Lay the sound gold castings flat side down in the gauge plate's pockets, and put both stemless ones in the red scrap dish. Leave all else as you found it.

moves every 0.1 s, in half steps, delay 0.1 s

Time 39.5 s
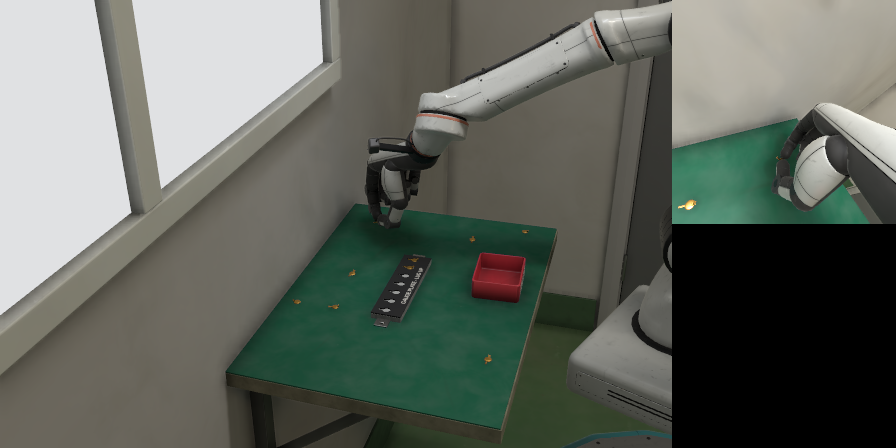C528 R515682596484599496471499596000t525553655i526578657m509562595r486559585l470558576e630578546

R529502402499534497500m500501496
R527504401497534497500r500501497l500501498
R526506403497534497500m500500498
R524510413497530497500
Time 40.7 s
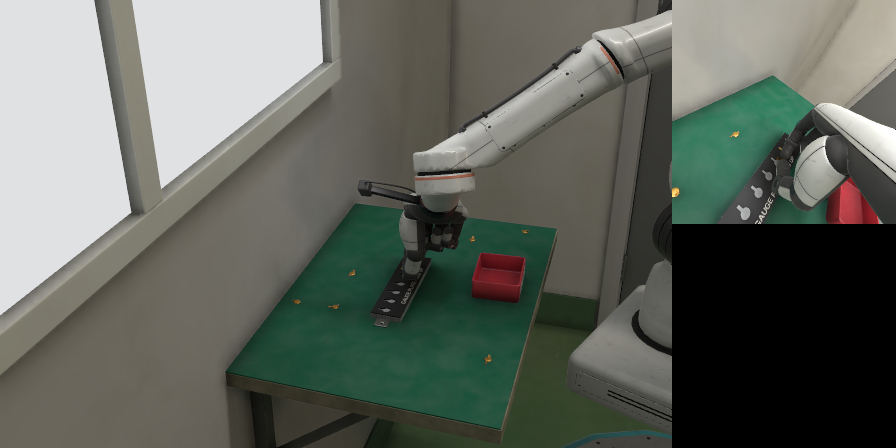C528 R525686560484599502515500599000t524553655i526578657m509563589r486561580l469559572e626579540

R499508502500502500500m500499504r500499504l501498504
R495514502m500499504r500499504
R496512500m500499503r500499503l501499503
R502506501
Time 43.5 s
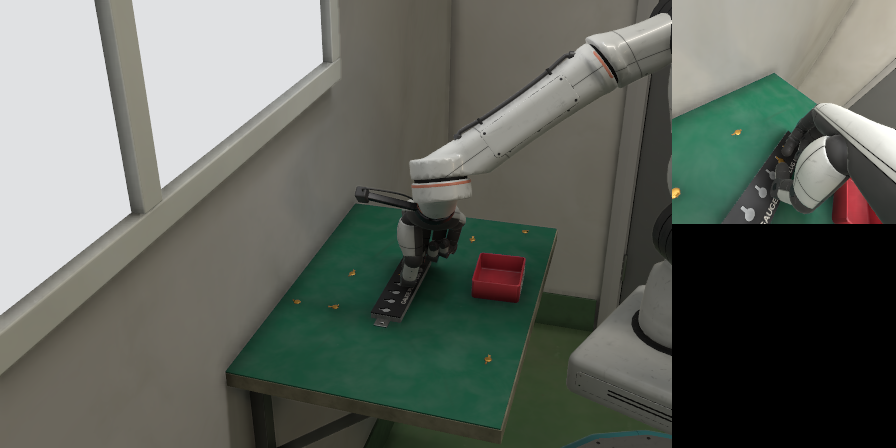C528 R524689561484599502516500599004t524548655i525585657m509562605r486557594l470555584e624579540

Rt500501500
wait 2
R502490501i500500499
R503482503
R507478509501492498500
R515480517499482497500
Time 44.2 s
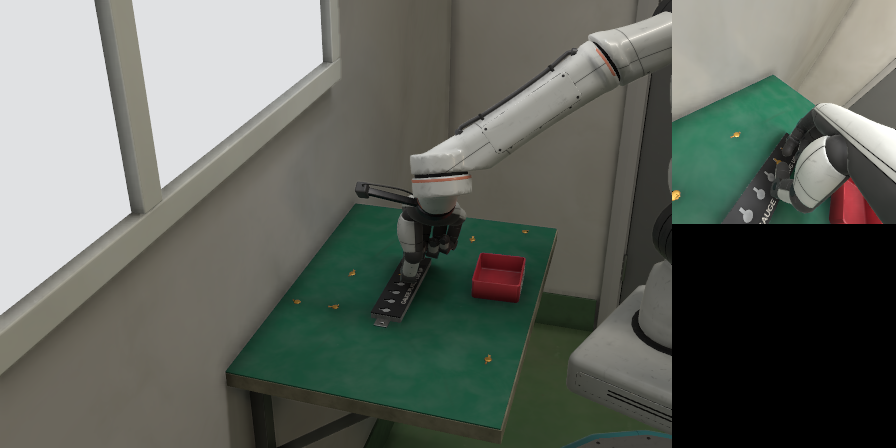C528 R524686561485599502515500599003t524549655i525585656m509562605r486557594l470555584e625579540

R523484524499472497500
R527486530499466497500m499500501
R527490530501464498500
R527492530501464498500
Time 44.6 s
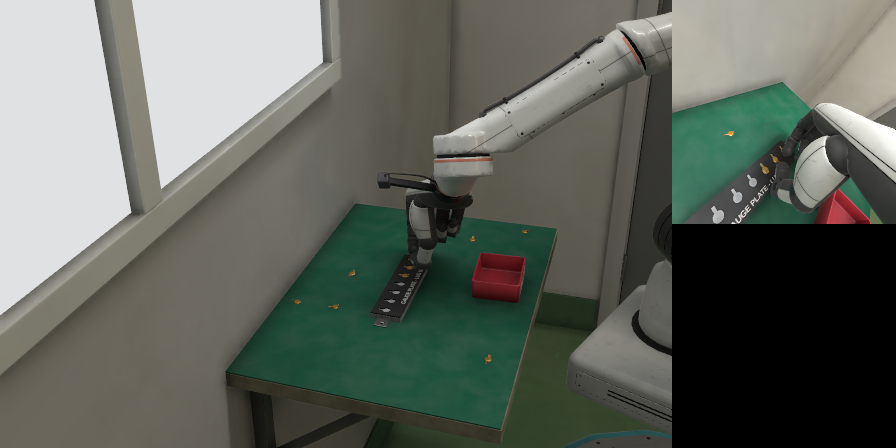C528 R529683566487599498493501600003t524549655i525585656m509561605r486557594l470555584e636578542

R529494531501464496500i501500501
R528494533501464496500
R529496531501464498500
R527496530501464498500i500499500
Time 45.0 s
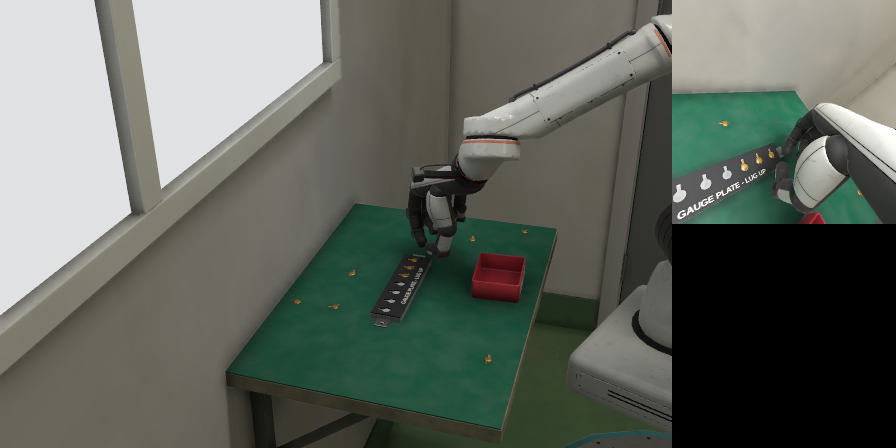C528 R535683573491599496466501594003t524549655i526585657m508561606r486557594l470555584e649578542

R529496531503464499500
R528496533503464499500
R529496531503464499500i499500500m501500500
R527498530503464499500
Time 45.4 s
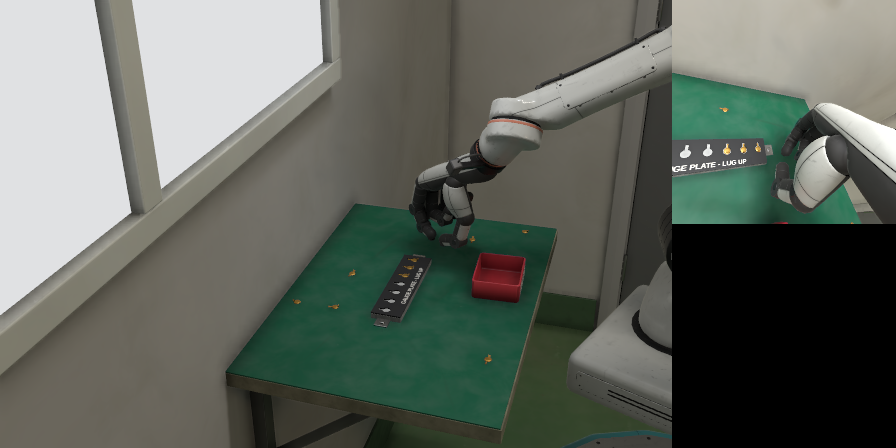C528 R541682579494600495441501581003t524549655i526585657m508561606r486557594l470555584e660579539

R525500529503468499500
R523498529503470499500
R522498526503470499500
R523500524503472499500
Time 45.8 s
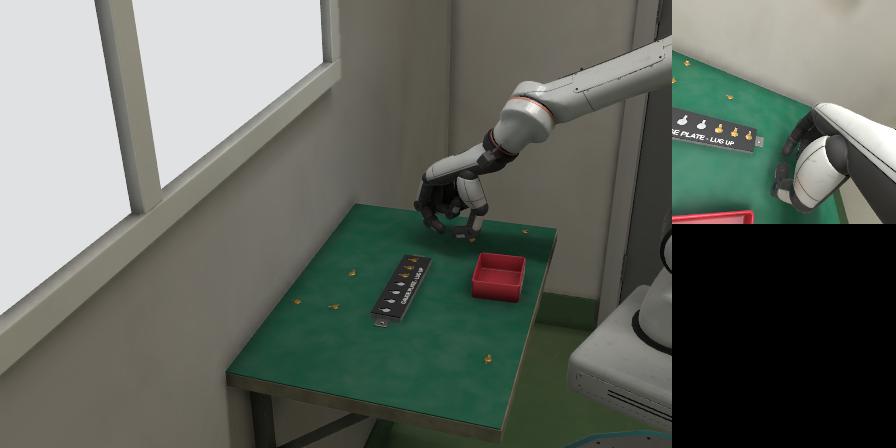C528 R546682585497600495423500563003t524549655i525585657m509561606r486557594l470555584e664581533

R523502524503472497500
R523502524503472499500
R521502523503472499500
R523504524503470499500
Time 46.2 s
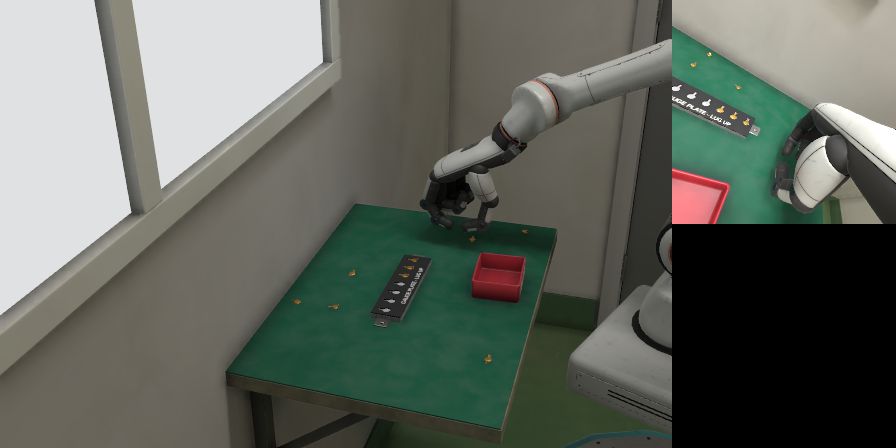C528 R551683590499600497411500545003t524549655i525585657m509561606r486557594l470555584e663581529

R522504526503470499500
R524506527503470499500
R523508524503470499500
R522510522503472499500
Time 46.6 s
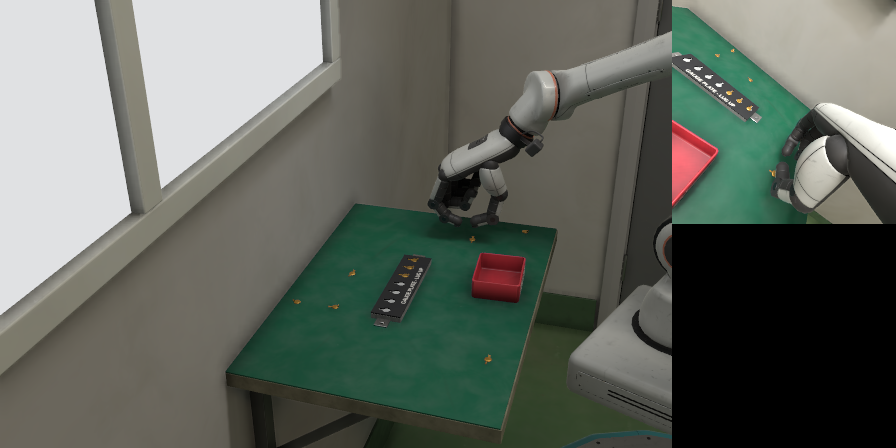C528 R555684595500600499403500524003t524549655i525585657m509561606r486557594l470555584e658580528

R515510517503480499500
R509510510500488500500
R504506506500494500500
hold
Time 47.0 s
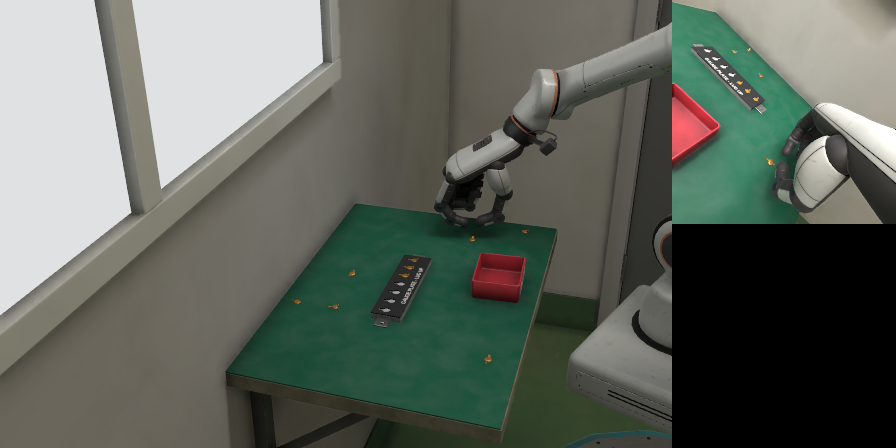C528 R558686599500600500401500511003t524549655i525585657m509561606r486557594l470555584e653579530

R502500501
hold
R501502498
R502510490
R500518483
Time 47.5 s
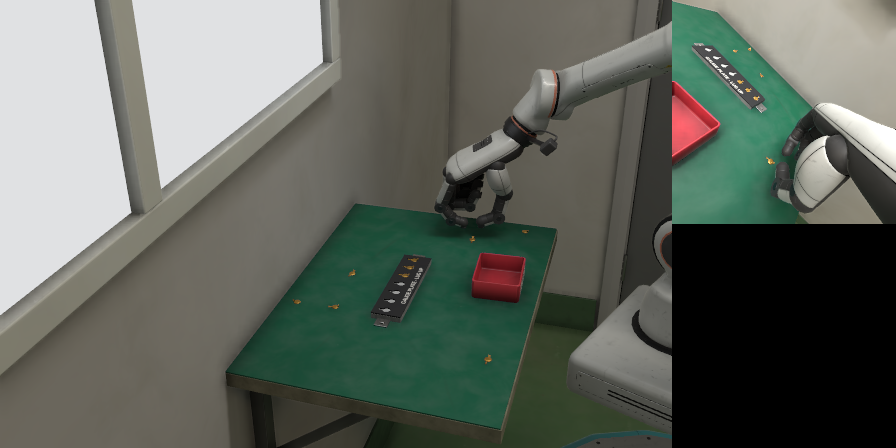C528 R558686599500600500401500510003t524549655i525585657m509561606r486557594l470555584e652579530

R502520486
R501520492
R501516498
R500510500
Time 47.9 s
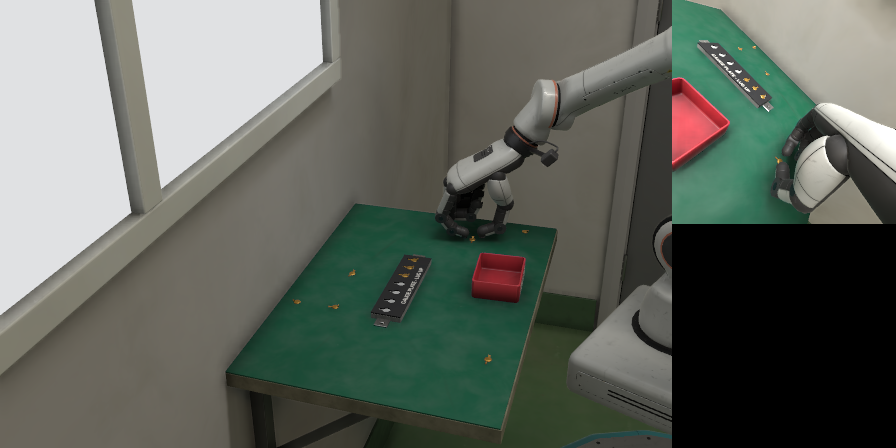C528 R558691596500600500401500510003t524549655i525585657m509561606r486557594l470555584e653579530

R501506498
R503502499501500498500
hold
hold
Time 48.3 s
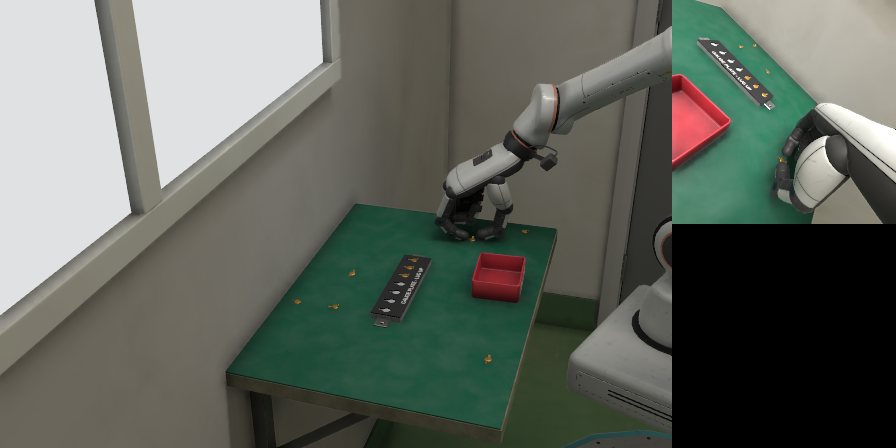C528 R558692596500600500401500511003t524549655i525585657m509561606r486557594l470555584e652579531

Rt500503500i500497500
Rt500505500i500495500
hold
Rt500504500i500495500
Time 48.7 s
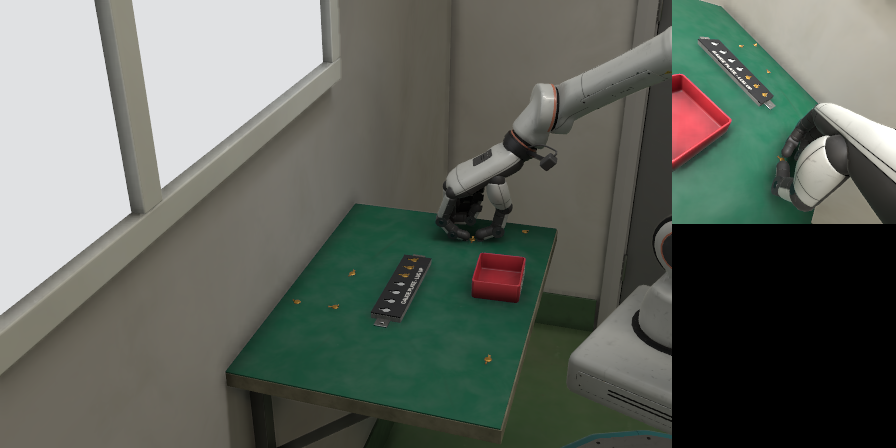C528 R558692596501600500401501511000t524553655i526582656m509561606r486557594l470555584e652579531

Rt500503500i500495501
Rt500503500
Rt500501498i500499499m500501499r500500499
R502504501t501503497i501497497m500500497r500500497l501501498
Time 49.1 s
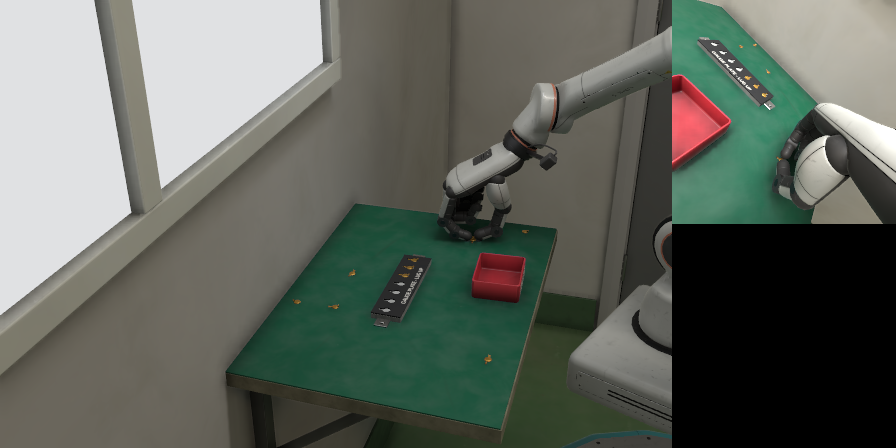C528 R558691596501600500401501511000t524554656i526579658m509561605r486557594l470555584e652579531

R502502501t501505497i501496497m500499495r500500496l501501496
R500494500m500500495r500500496
R500486500m500500495r500500496l501501496
R500480500t500503498i500497499m500500495r500500496l501501496
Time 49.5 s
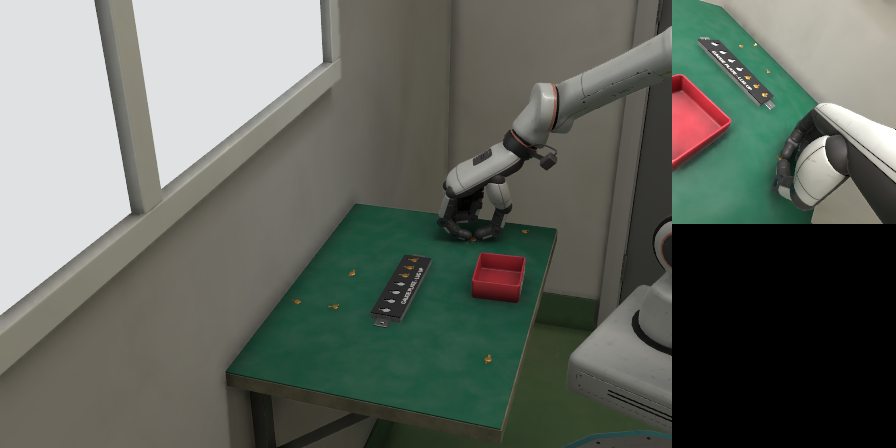C528 R558691596501600500401501511000t524554655i526579656m509561600r486557590l470556581e652579531

R502480501t500502499i500498499m500500496r500500496
R500480500m500501497r499501497l500501498
R499482502r499502498
R500488500m500501500
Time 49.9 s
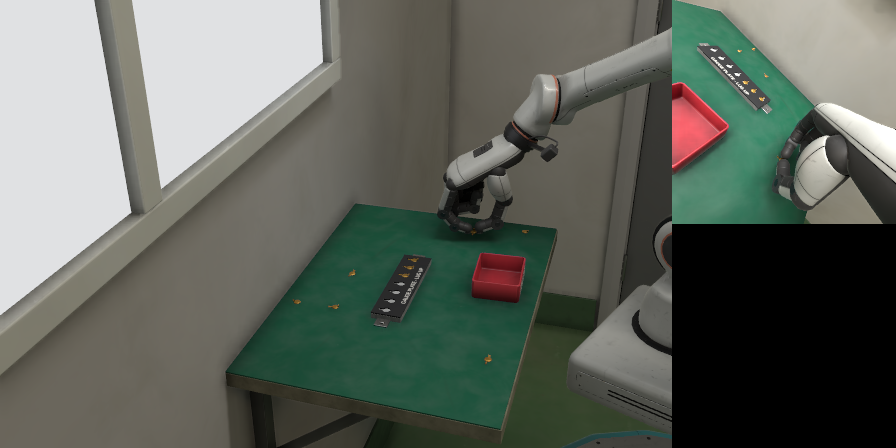C528 R558687596501600500401501511000t524554655i526579657m509562595r486558585l470557577e654579529

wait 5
R500500500
hold
hold
R498500499
R494494493500506500500
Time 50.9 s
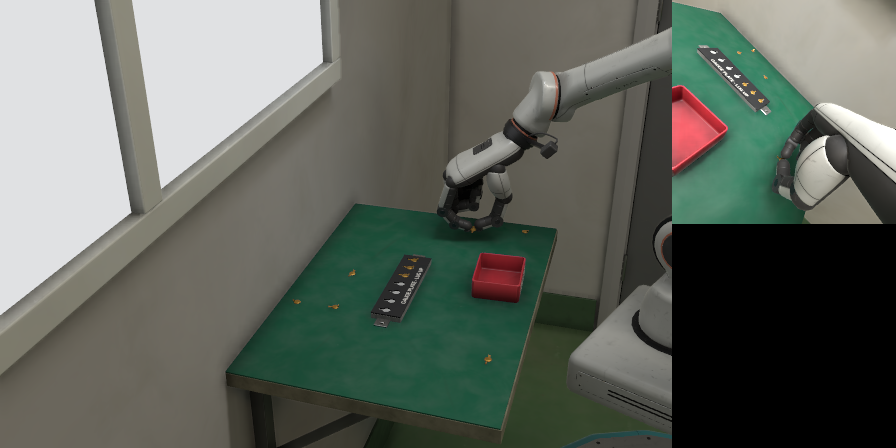C528 R558686596501600500401501511000t524554655i526579657m509563595r486559585l470558577e654579529

R488486487500516500500
R483486478500524500500r500500501l500500501
R480488475500528500500i501497499r500501500
R478492474499528502500t501503498i501496498m500500499r500501499l500500499
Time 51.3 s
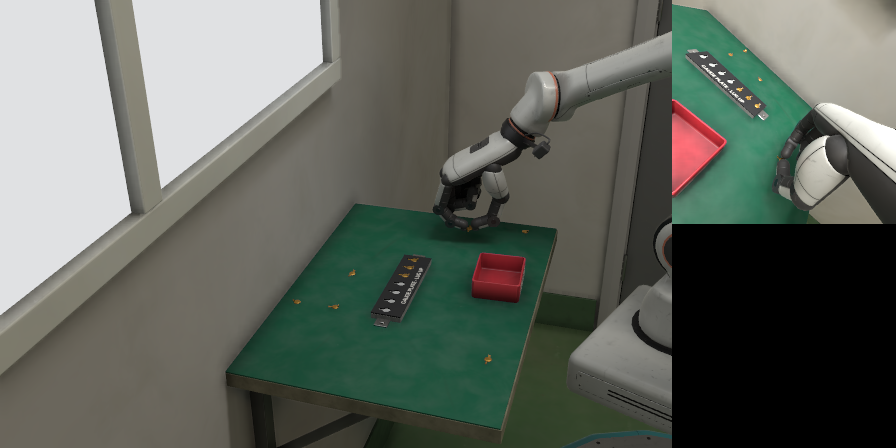C528 R555684593501600500402501521000t524554655i526579657m509563595r486559585l470558577e658580527

R478492474501528503500m500500497r500501497l501501498
R480494475500526500500t501504498i501495497m500500496r500501496l501501497
R481494477500524500500t500505498m500501496l500501497
R479496477499526502500m500501497r499501497
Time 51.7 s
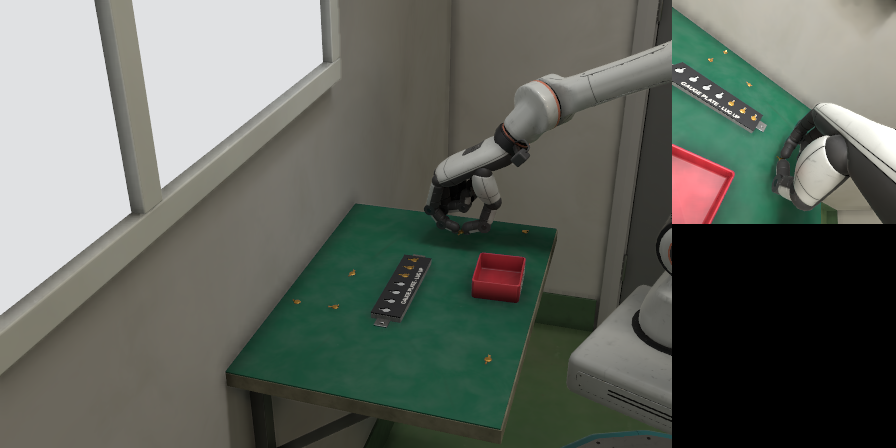C528 R551683587501600500409501541000t525554655i526579657m509563593r486560583l470558575e664581529

R480498475499526502500r499501498l500501498
R480498475500526500500
R478498474500530500500
R475498471500532500500
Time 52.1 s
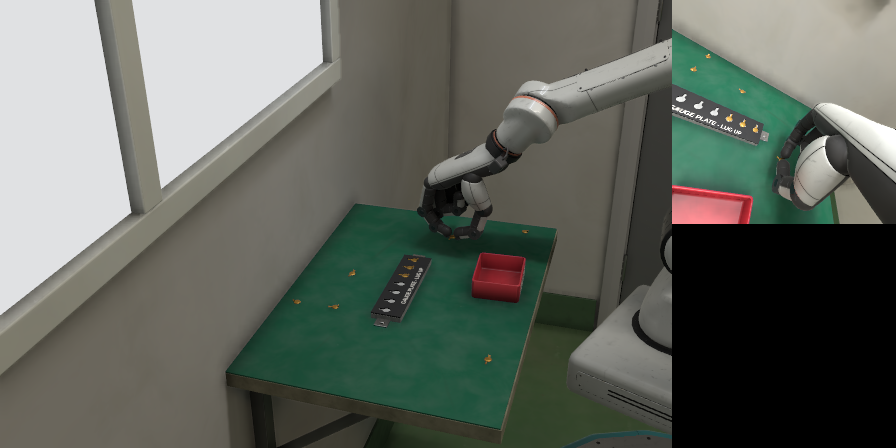C528 R547683582501600499419501558000t524554655i526579656m509564590r485560580l469560572e666581533

R473498470500534500500
R473500470500536500500
R472500467500538500500
R472500467500536500500
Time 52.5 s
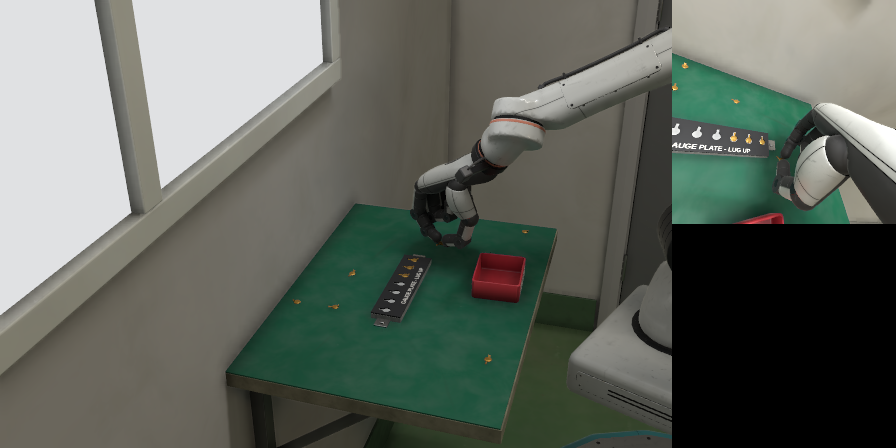C528 R541682576500600499436500577000t524554655i526579656m509564590r485561580l469560572e660579540

R472502467501536498500
R472504467501536498500
R472504467498536499500
R474502468498536499500
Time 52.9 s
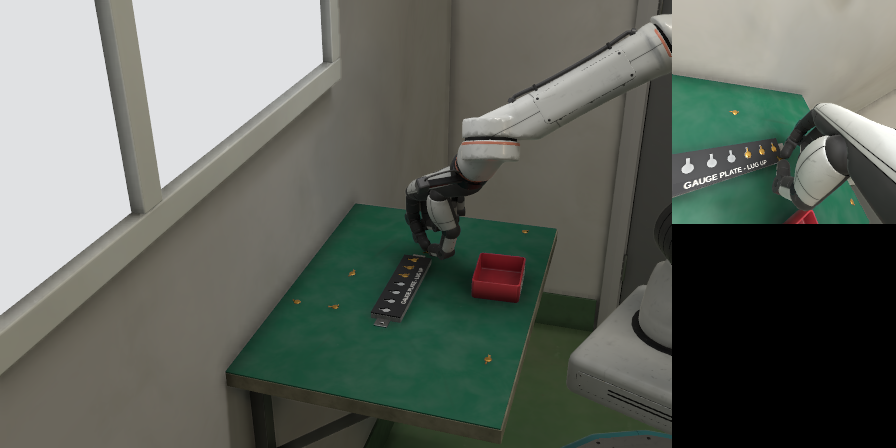C528 R535682568500600500460499592000t524554655i527579656m509564590r485561580l469560572e647578543

R474504468498536499500
R472504467500536500500
R472506467501536498500
R473508470499534497500
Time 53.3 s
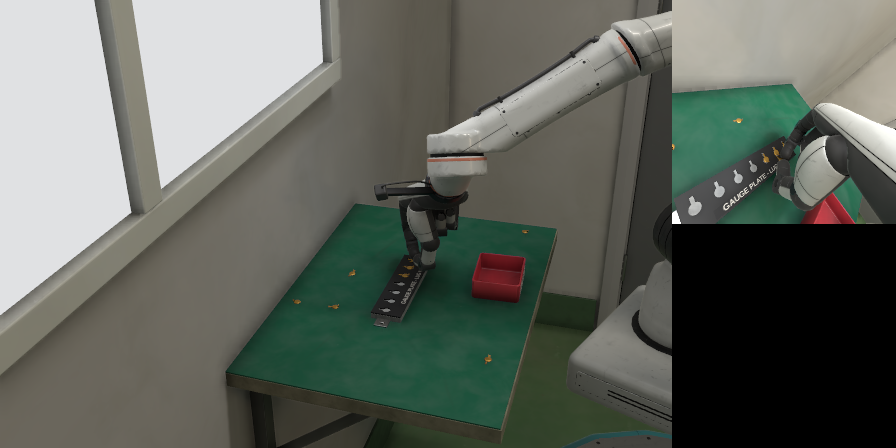C528 R528683561499600500488500599000t524554655i527579656m509564590r485561580l469560572e632578541

R478510474498532499500
R483510478498524499500
R489510485498516499500
R494510493500510500500
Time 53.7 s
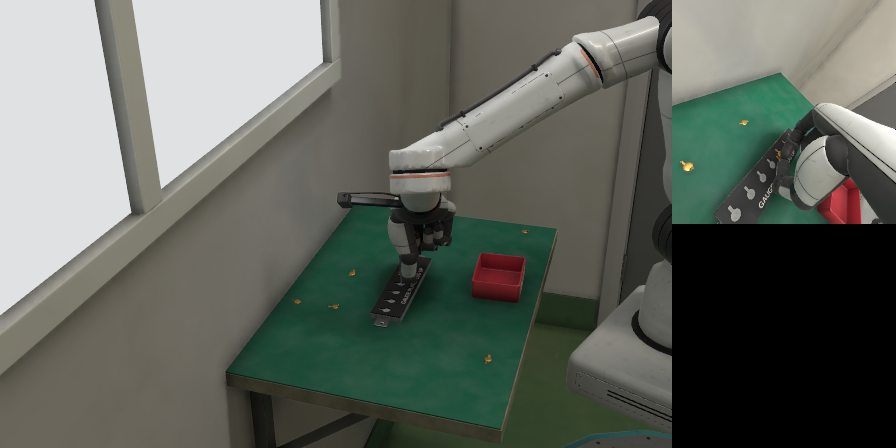C528 R523685555500600500511500599000t524554655i527579656m509564590r485561580l469560572e618581538

R499504497
Rt501505498i500496498m500500499r500501499
Rt502503499i500498499m499500500r500501500l501499501
R502498501497500501500m500499503r500499502l501499502
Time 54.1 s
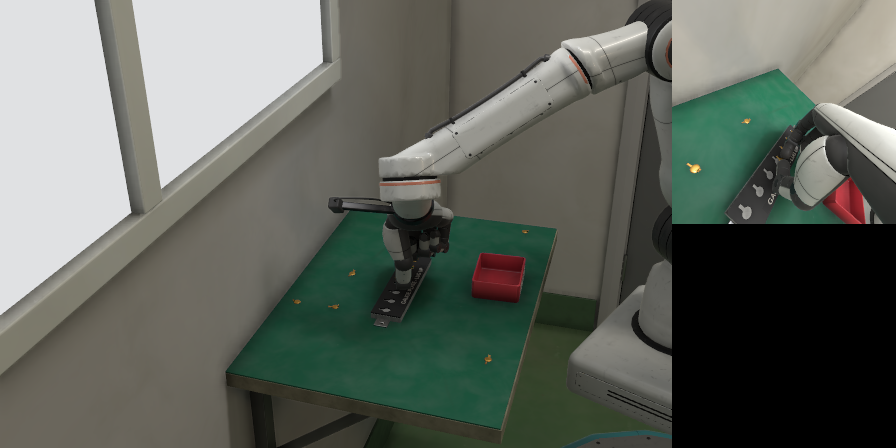C528 R522686553500600500516500599000t524554655i526579656m510564590r485561580l469560572e615582538

Rm500499505r500498504l501498503
Rt500502499m500499505l501499503
Rr500499503l501499503
hold
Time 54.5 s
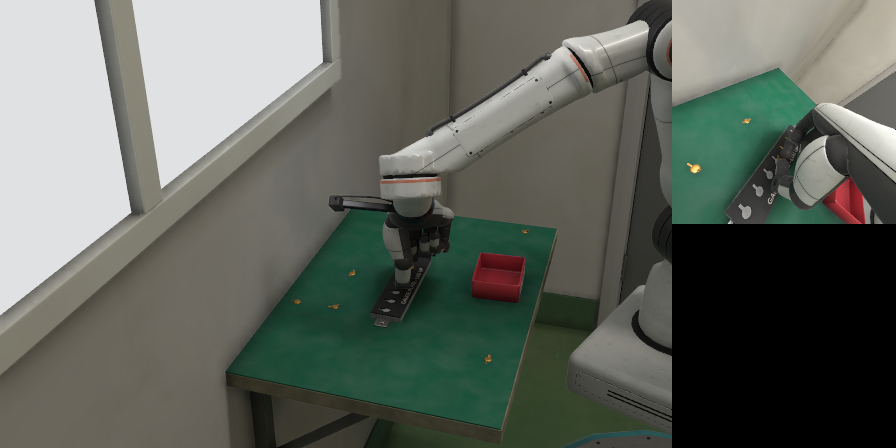C528 R522686553500600499516501599000t525554655i526579656m509562594r486559583l469558575e615582538

R503498503
hold
R502498501
hold
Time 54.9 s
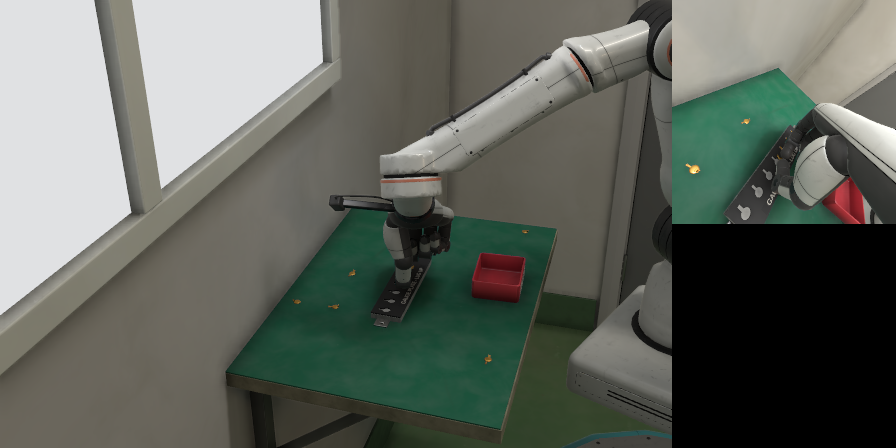C528 R522686554500600499516501599000t525554655i526579656m509562595r486559585l469557577e615582538

hold
R499506502
R499512502503500499500
R499512502
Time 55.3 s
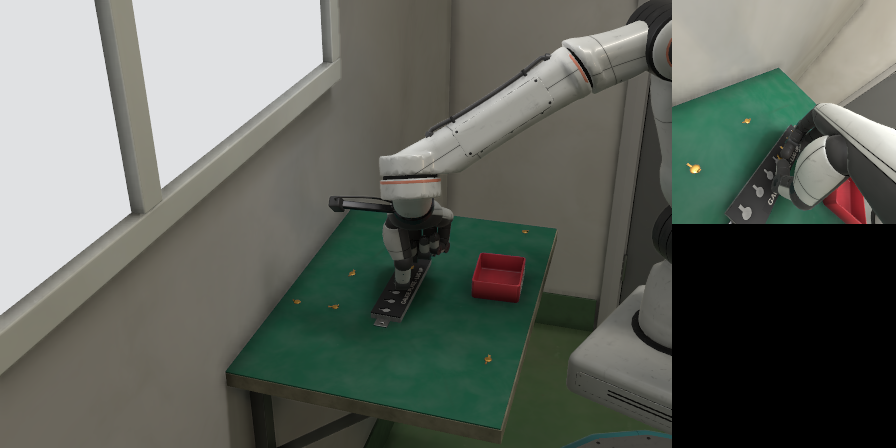C528 R522687554500600500516500599000t525554655i526579656m509562595r486559585l469557577e615582538

R500506500
hold
hold
Ri500498499m500500501
Rt500501500i500499500
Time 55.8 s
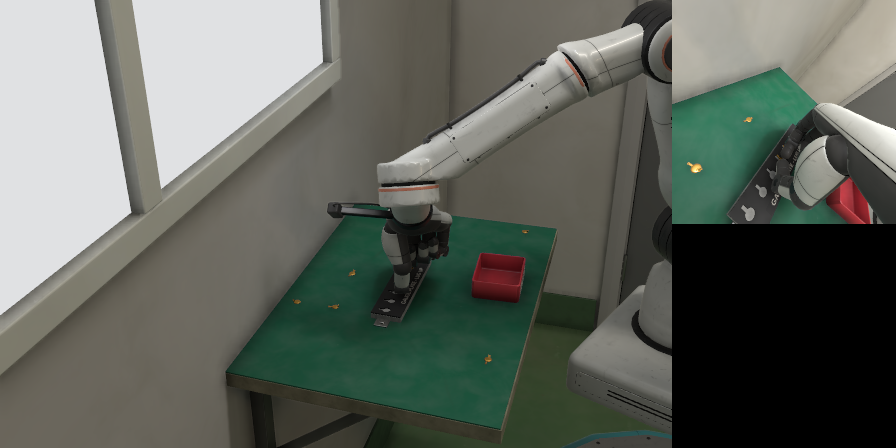C528 R522689554500600501516499599000t525554655i526579656m509562595r486559585l469557577e613582537

Rt500499500i500501500m500500499
Rt500498500i500502500m500500499
Rt500497500i500503500
Rt500496500i500504500m500500503r500500503l500499502
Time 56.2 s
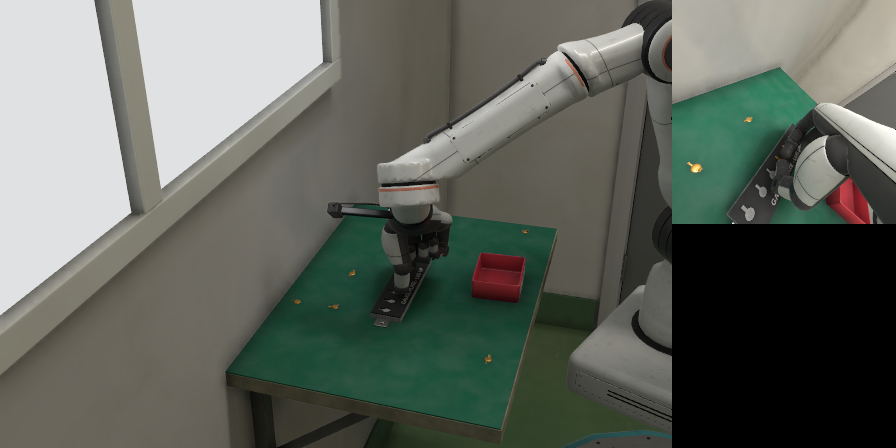C528 R522689554500600501516499599000t525553655i526580656m509562594r486559585l469557577e613582537

hold
Rt500498500m500500503r500499503l500500502
Ri499501500m500500502l501500501
hold
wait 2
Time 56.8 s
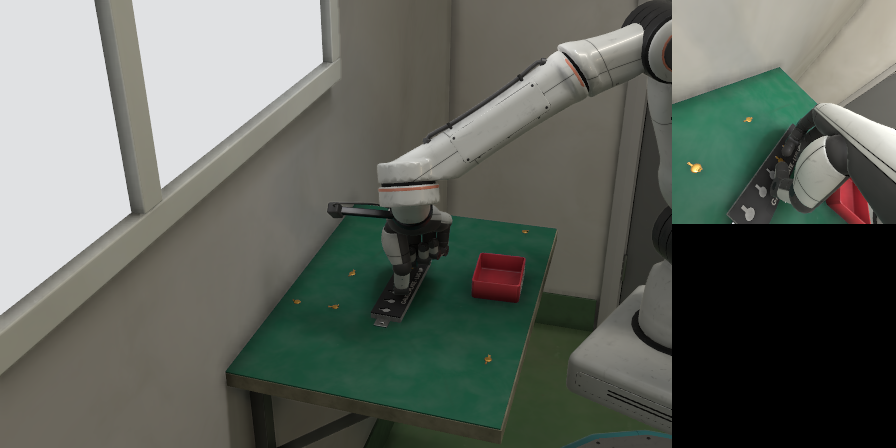C528 R522689554500600501516499599003t525549655i525584656m509562598r486558588l469556580e613582537

R502490501
R502482501499498502500
R498478506499490502500m500500503r500500502l500500502
R492480510500482500500r500500503
R487484512500474500500m500499504l500500502
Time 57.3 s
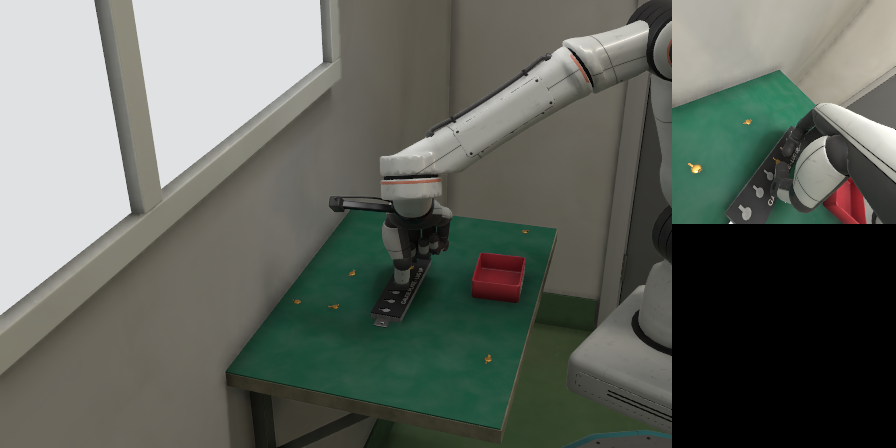C528 R521686554500600500513500599003t525549655i525584656m509562599r486558589l469556580e616581538

R483488515500468500500m500500503r500500503l501500502
R483492517500466500500m500500503l501500502
R482492519500466500500t499500499m499501503r500499502
R483494517499466502500l500499502
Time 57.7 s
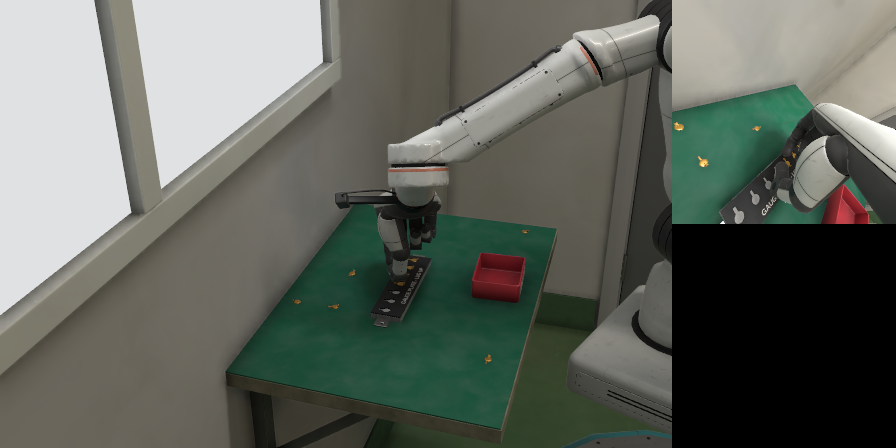C528 R518683557501600500490500600003t525549655i525585656m509561603r486558593l470556583e620580539

R483496517499464502500
R483496517501466503500
R482496519501466503500m500500501
R482496519499466502500
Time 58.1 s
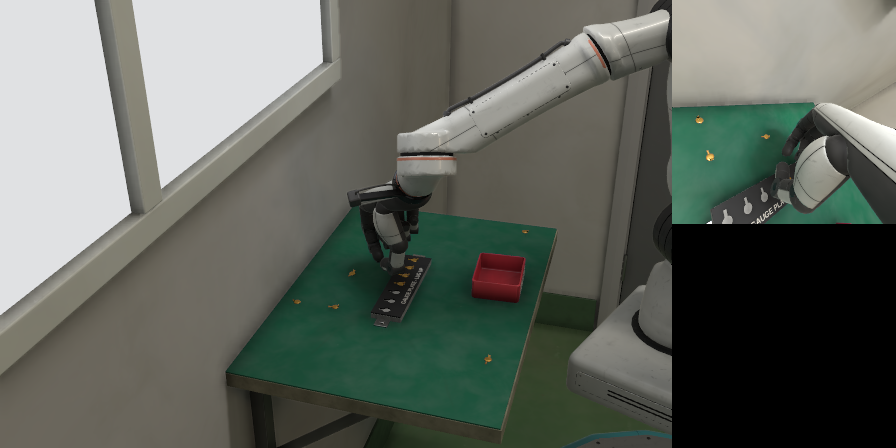C528 R513683561501600500465500593003t524549654i525585656m509562605r486557594l469555585e624579541

R484498517499466502500
R483500517499466502500
R483500517499464502500
R483500517499466502500
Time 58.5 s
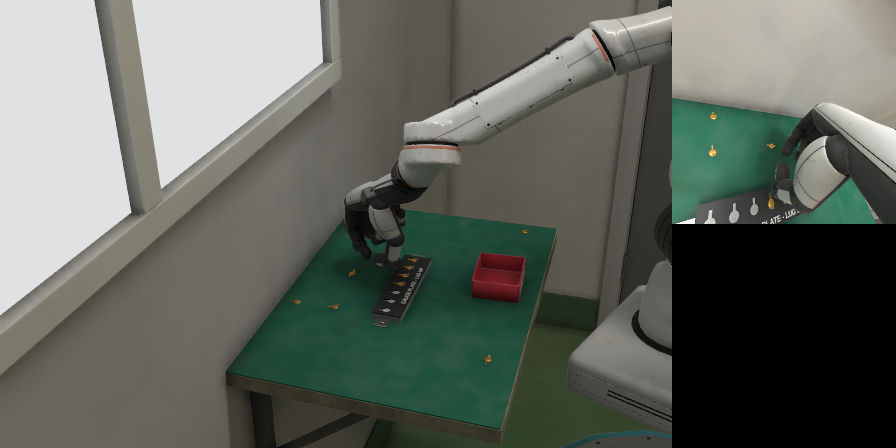C528 R509682564501600500441500581003t524549654i525585656m509561605r486557594l469555585e627579542

R484502519499466502500i501500500
R482504519499466502500
R483504517499466504500
R485506516499470504500
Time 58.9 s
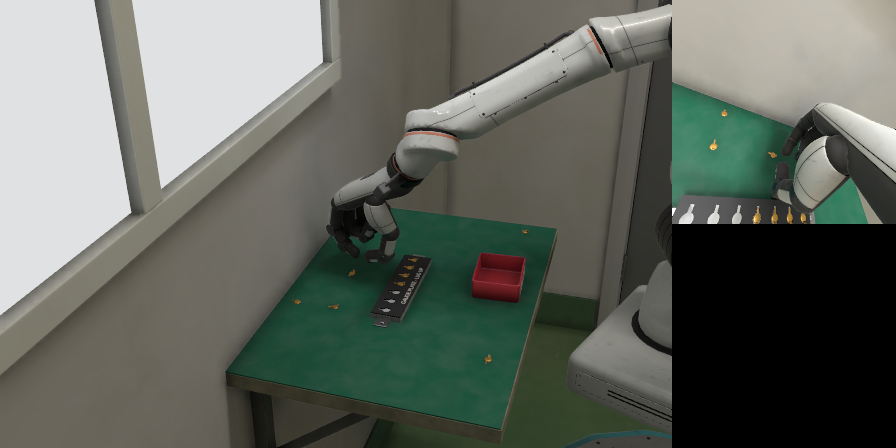C528 R505683568502600501422501563003t524549654i526585657m509561605r486557594l469555585e627579544

R488508514499474502500i499500500
R491508512499482502500
R494508509499488502500
R500506504
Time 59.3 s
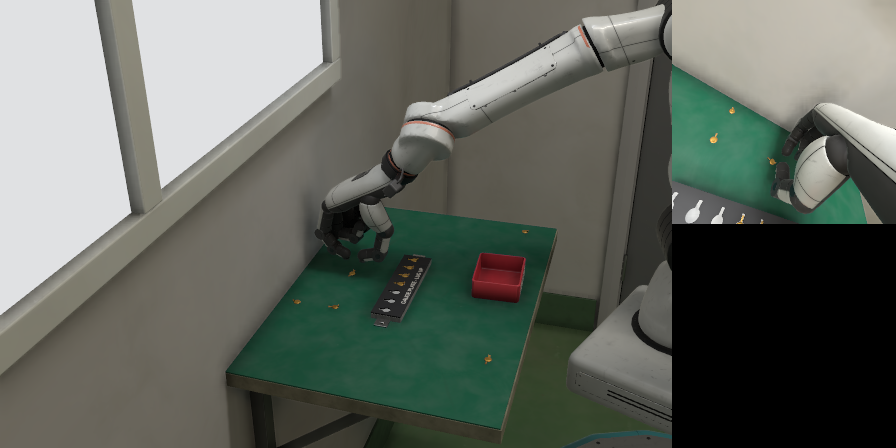C528 R501685570501600500411501546003t524549654i526585657m509561605r486557594l469555585e625579545

hold
hold
R502498501
R500500500
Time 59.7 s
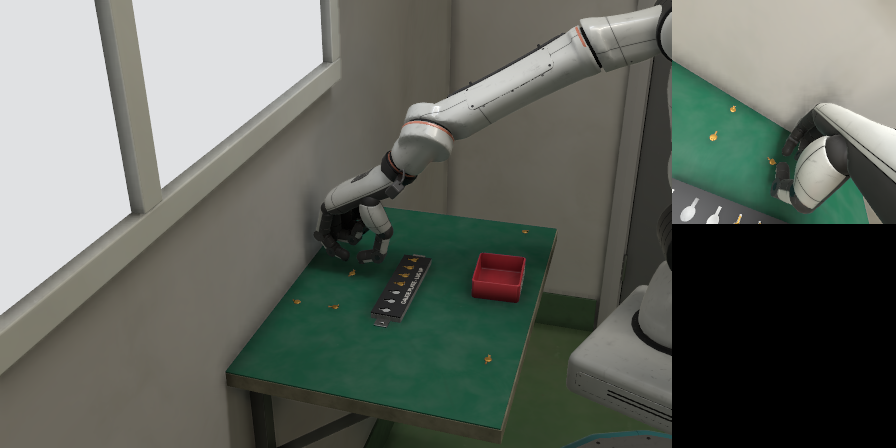C528 R501686571500600500410500544003t524549654i525585657m509561605r486557594l469555585e625579546

R498508495499500502500
R498516488
R500518489
R500516494
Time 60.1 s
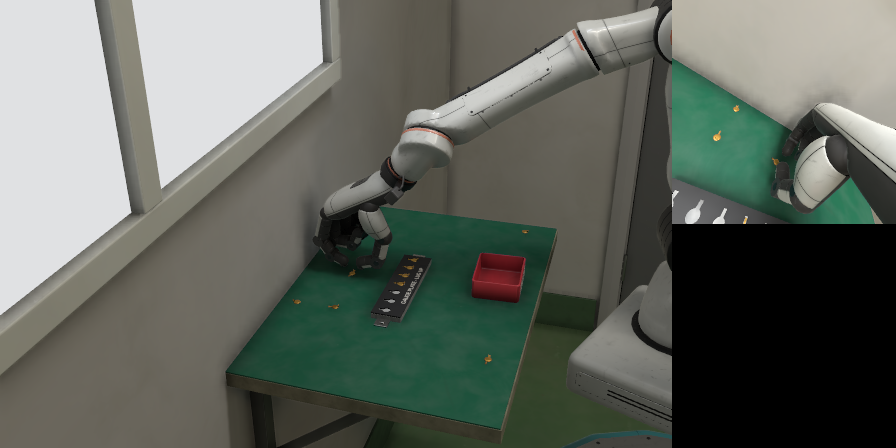C528 R500689569500600500410500544003t524549654i525585657m509561605r486557594l469555585e624579546

R501514498
R502512501
R502506501
hold
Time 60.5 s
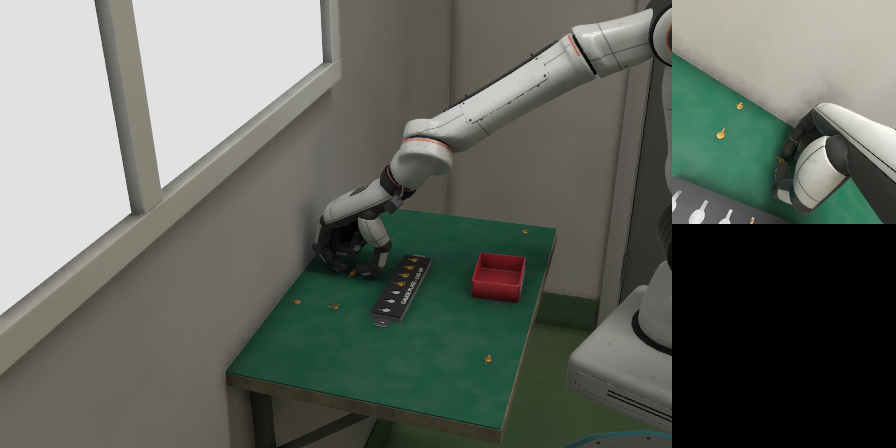C528 R500692569500600500410500544003t524549654i526585656m509561605r486557594l469555585e622580546

hold
Rt500504501i500496501
hold
Rt500504500i500496500
Rt500504500i500495500
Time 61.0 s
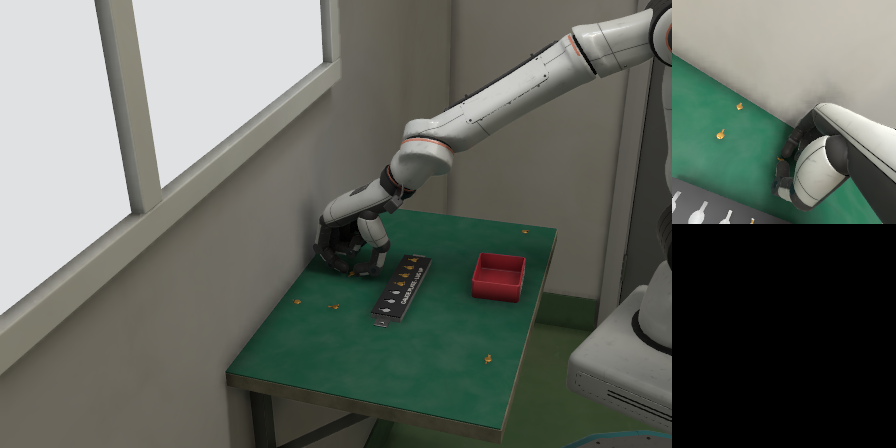C528 R500691569499600500410499544000t524552655i526582657m509561605r486557594l469555585e622580546

hold
Rt500503500i501495500
Rt500500499i500499500
Rt501502498i501497499m500501498r500501498l501500498
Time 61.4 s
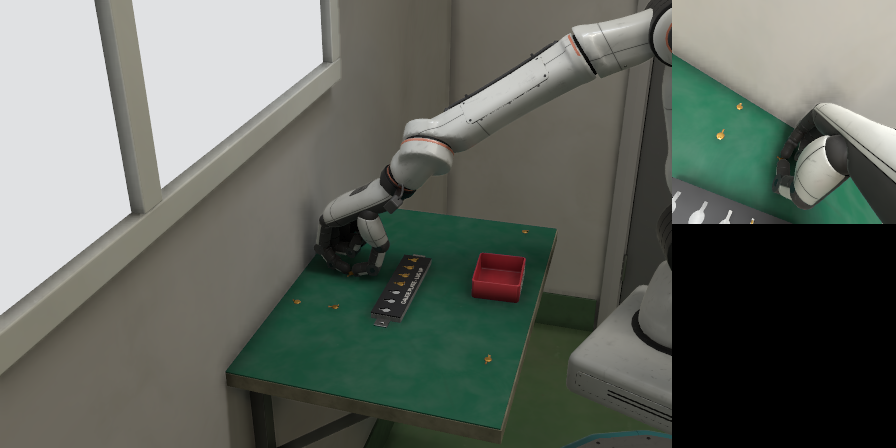C528 R500691569499600500410499544000t524554655i526579657m509561605r486557594l469555585e622580546

Rt501504497i501496497m500499495r500500496l501501496
Rm500500495r500500496
R504498501t500505498i500495498m500500495r500500496l501501496
R502490501m500500495r500500496l501501496
